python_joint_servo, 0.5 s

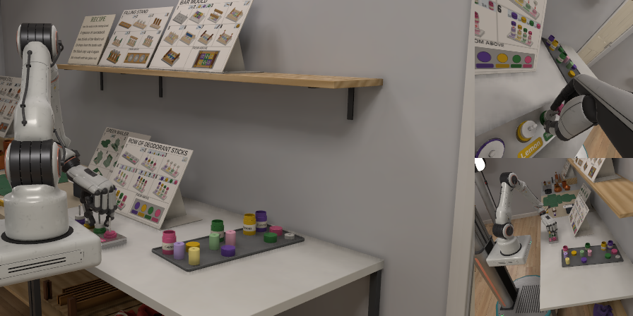R joints -66 29 117 -60 69 124, 358 345 61, 1 -1 -100, 69 -73 2, 15, tips 21 40 177, 21 91 178, 9 62 102, -14 58 90, -31 56 82. Torso joints 517. Base. Camera -337 -1416 626, 57 80 -19, 82 -58 1
arm.servo_j([-1.157, 0.504, 2.041, -1.055, 1.204, 2.160])
arm.gripper.move(0.015)
arm.move_thumb(0.021, 0.040, 0.177)
arm.move_index(0.021, 0.091, 0.178)
arm.move_middle(0.009, 0.062, 0.102)
arm.move_ring(-0.014, 0.058, 0.090)
arm.move_little(-0.031, 0.056, 0.082)
torso.move(0.517)
base.move(0.000, 0.000, 0.000)

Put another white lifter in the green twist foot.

arm.servo_j([-1.139, 0.418, 2.049, -1.057, 1.266, 2.071])
arm.gripper.move(0.021)
arm.move_thumb(0.021, 0.036, 0.177)
arm.move_index(0.021, 0.095, 0.178)
arm.move_little(-0.030, 0.056, 0.081)
